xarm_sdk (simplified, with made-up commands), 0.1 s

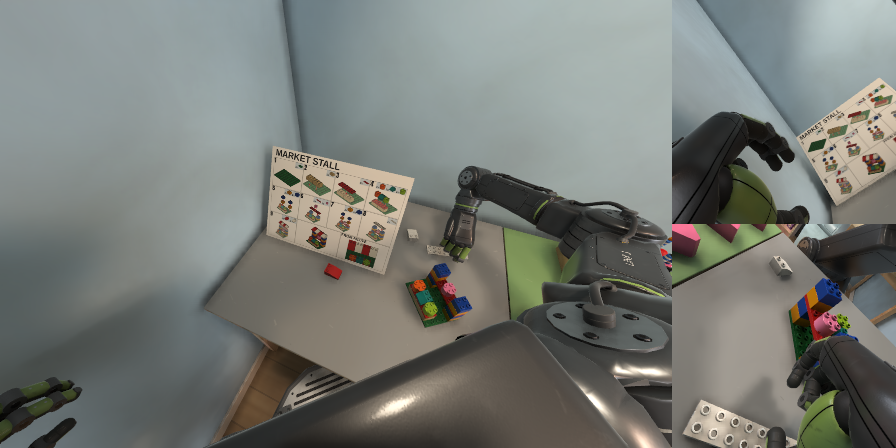R 327 -487 48, 0 1 -100, -82 57 1, 25, tips 16 18 108, 17 72 107, 6 43 73, -10 40 66, -21 39 60. L 198 301 271, 55 -54 -64, -45 46 -77, 42, tips 15 -18 124, 24 -76 126, 6 -75 125, -10 -40 66, -21 -39 59. Base. Head -19 51. Camera 92 -26 636, 60 -21 -77, -32 -95 0
right.set_servo_cartesian([327.2, -487.0, 48.0, 179.4, 0.5, -125.0])
right.set_gripper_position(221)
right.move_thumb(15.9, 17.9, 108.3)
right.move_index(16.7, 72.1, 107.1)
right.move_middle(6.0, 43.4, 73.4)
right.move_ring(-9.8, 40.3, 65.9)
right.move_little(-20.9, 39.2, 59.5)
left.set_servo_cartesian([198.5, 301.4, 271.0, -129.7, 0.5, -135.1])
left.set_gripper_position(376)
left.move_thumb(14.7, -18.0, 124.2)
left.move_index(23.7, -75.6, 125.5)
left.move_middle(6.2, -75.4, 125.3)
left.move_ring(-9.5, -39.9, 66.1)
left.move_little(-21.1, -39.2, 59.3)
base.move(0.0, 0.0, 0.0)
head.move(-18.9, 50.7)

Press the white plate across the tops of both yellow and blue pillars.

right.set_servo_cartesian([344.8, -498.7, 28.2, 180.5, 0.3, -118.5])
right.set_gripper_position(171)
right.move_thumb(16.9, 18.9, 106.3)
right.move_index(16.7, 74.1, 107.1)
right.move_middle(6.0, 43.4, 74.4)
right.move_ring(-9.8, 40.3, 66.9)
right.move_little(-21.9, 39.2, 59.5)
left.set_servo_cartesian([198.8, 301.7, 270.8, -129.7, 0.5, -135.1])
left.move_thumb(14.7, -18.1, 124.2)
left.move_index(24.2, -76.3, 125.5)
left.move_middle(6.1, -75.2, 125.3)
left.move_ring(-9.5, -39.9, 66.3)
left.move_little(-20.8, -39.3, 58.4)
base.move(0.1, 0.2, 0.0)
